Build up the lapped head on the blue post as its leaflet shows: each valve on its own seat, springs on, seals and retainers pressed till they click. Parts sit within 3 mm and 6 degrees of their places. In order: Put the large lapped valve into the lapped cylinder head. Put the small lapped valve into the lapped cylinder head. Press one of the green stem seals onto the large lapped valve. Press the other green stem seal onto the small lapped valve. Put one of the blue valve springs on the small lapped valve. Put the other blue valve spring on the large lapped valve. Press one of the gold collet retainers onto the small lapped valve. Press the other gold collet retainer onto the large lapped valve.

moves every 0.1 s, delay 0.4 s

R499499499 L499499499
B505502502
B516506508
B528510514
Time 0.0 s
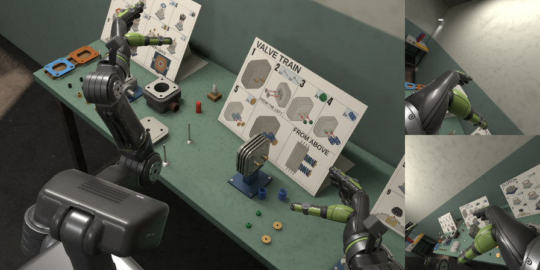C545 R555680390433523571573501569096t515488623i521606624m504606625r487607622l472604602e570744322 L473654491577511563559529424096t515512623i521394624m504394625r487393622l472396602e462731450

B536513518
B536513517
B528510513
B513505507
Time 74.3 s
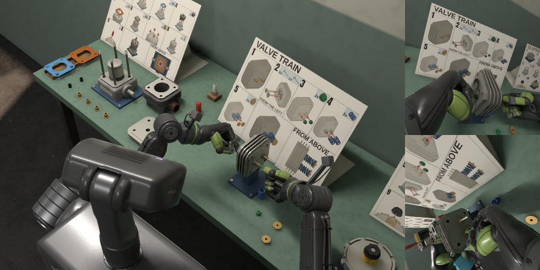C545 R542753465424504565535587535000t518538605i519555607m506543572r490540564l479540558e560762356 L527751480570556456447499415000t521457581i518456623m506456574r490460566l478461560e435774443

R490499507t500501500i500497499m500500497r499500497l500500498 Li496494501
R488499508i500498500m500500497r499501498l500501498 Li496494501
R485499509t501503500i500497500m500501498 Li496494501
R484499510t501505499i501495499m500501498r500501498l500501498 Li496493501
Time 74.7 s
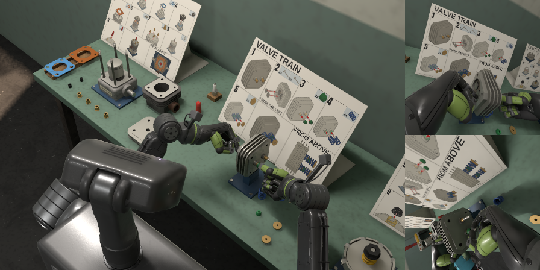C545 R541753467425504566536587535000t518537605i519554606m507543568r491540560l479540555e559762358 L527751480570556456447499415000t521457580i518454624m506456574r490460566l478461560e435773443

Rt501506499i501494499r500501498
Rm500501499l500501499 Li496493502
Rt501506500m500501499r500502499l500501499 Li495492502
R488499507
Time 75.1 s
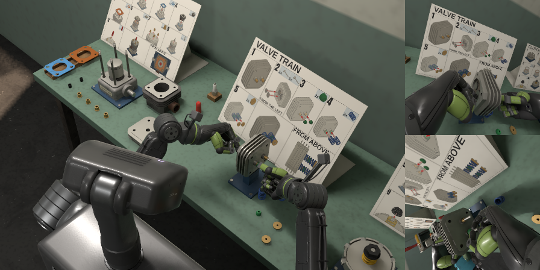C545 R540753468425504566536587535000t517537603i519554605m507544565r490541558l479541553e559762359 L527751480570556457448500415000t521456580i517454624m506456574r490460566l478461560e435773443

R493499503 Li496495501
R497498499 Li496497500
R500498496 Li496497500
R501498495t501506498 Li497501499
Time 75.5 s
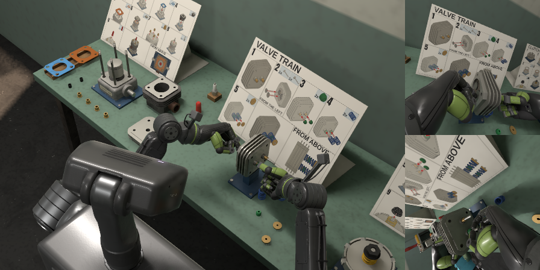C545 R540753468425504566536587535000t517537603i520554605m507545563r490542556l478542551e558762359 L527751480570556457448500415000t521456580i517450625m506456574r490460566l478461560e435773443

Rt501505498i501495498
R500499497t500502499i500496498 Li500506499
Rt500501499i500497498 Li501505499
Ri500498499m500499501r500500501l501499501 Li501505499
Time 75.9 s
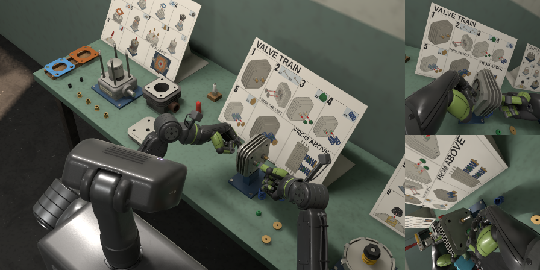C545 R541753467424504565535587535000t518537605i519554607m507545563r490543556l478542551e559762358 L527751480570556456447499415000t521456580i516445626m506456574r490460566l478461560e435774443

Rt500501500i500499500m500500501l500500501 Li501504499
Rt500501500i501500500m500501500r500500499l500501500
Rt500498500i500502500m500501499r500500499l500501499 Li500503499
Rt500496500i500504500
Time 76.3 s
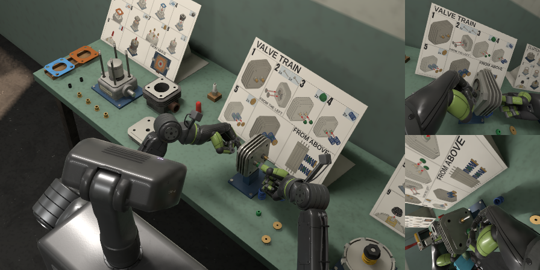C545 R541753467424504565535587535000t518537605i519554607m507545563r490543556l478542551e559762358 L527751480570556456447499415000t521456580i517449625m506456574r490460566l478461560e435774443

Rt500490500i499511499m500499503r500499502l500498502 Li500503499
Rt500492502i499510500m500499505r500497503l500499502
Rt500496501i499507500m500500506r500498506l501498505
Rm500500506r500499504l501499503
R499498499m500499505r500500503l501498504
